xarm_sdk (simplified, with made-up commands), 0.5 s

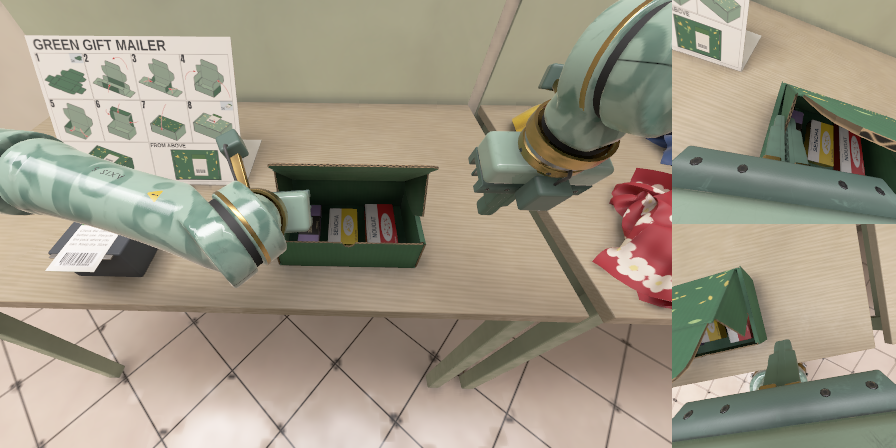R 476 -197 956, 31 0 -95, -1 -100 0, 0. L 521 100 908, 79 2 -61, 7 -100 5, 2. Base. Camera 208 2 1227, 65 2 -76, 3 -100 0
right.set_servo_cartesian([476.1, -197.3, 955.9, -179.8, -18.3, -0.4])
right.set_gripper_position(0)
left.set_servo_cartesian([520.8, 99.5, 908.0, 175.1, -52.4, 7.8])
left.set_gripper_position(16)
base.move(0.0, 0.0, 0.0)

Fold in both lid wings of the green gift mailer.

right.set_servo_cartesian([489.5, -144.2, 1038.2, -180.1, -4.3, -0.6])
left.set_servo_cartesian([521.3, 100.0, 908.1, 175.1, -52.8, 7.9])
left.set_gripper_position(3)
base.move(0.0, -0.1, 0.0)
